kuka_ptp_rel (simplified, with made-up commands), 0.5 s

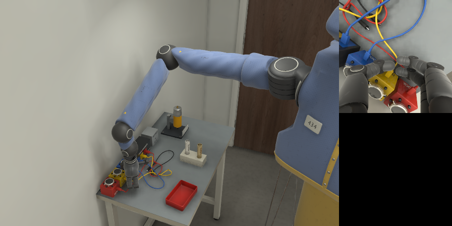R joints 73 77 -101 101 -74 -18 53, 525 -697 30, -11 -21 -97, 47 85 -24, 1, tips 0 -12 159, 15 11 160, -15 11 160. Torso joints 828. Base. Camera 1133 431 1243, -50 -67 -54, -79 61 -2

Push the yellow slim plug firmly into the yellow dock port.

GRIP(0.0)
SET_thumb({thumb_x 0.0, thumb_y 3.2, thumb_z -1.7})
SET_index({index_x 0.0, index_y -4.7, index_z -1.4})
SET_middle({middle_x 0.0, middle_y -4.3, middle_z -0.9})
